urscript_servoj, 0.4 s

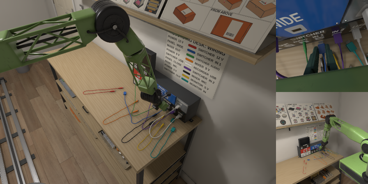R joints 8 76 84 -30 -17 16, 1067 -106 852, 57 6 -82, 12 -99 0, 20. Torso joints 971. Base. Camera 483 -692 1676, 41 65 -65, 85 -53 1
servoj([0.1389, 1.3321, 1.4719, -0.5162, -0.2936, 0.2821])
rq_move(207)
set_torso([0.971])
set_base([0.000, 0.000, 0.0000])

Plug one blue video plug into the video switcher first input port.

servoj([0.1364, 1.3347, 1.4662, -0.5119, -0.2929, 0.2804])
rq_move(255)
